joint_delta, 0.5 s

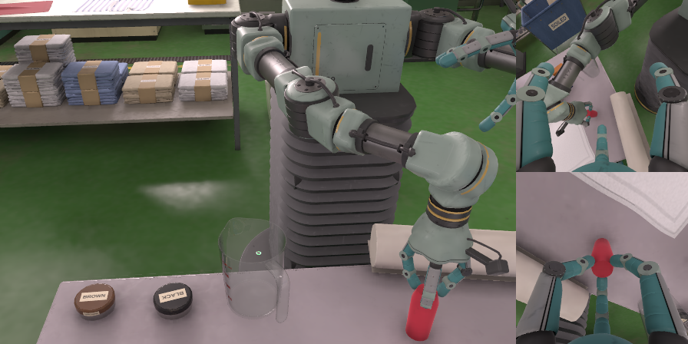R joints 86 -9 -80 34 -139 112 -87, 629 34 102, 1 0 -100, 4 -100 0, 29, tips 0 -21 146, 19 11 146, -21 12 147. L joints 85 35 -41 92 -98 115 -150, 469 92 399, -12 -78 -62, -99 6 11, 142, tips 0 82 147, 71 -41 147, -71 -41 147. Torso joints 209. Camera 1167 -278 677, -85 5 -53, 7 100 -1

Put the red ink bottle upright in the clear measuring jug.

R530564516636480579526485t500508497i491495495m511493495 L501500500501500500501500
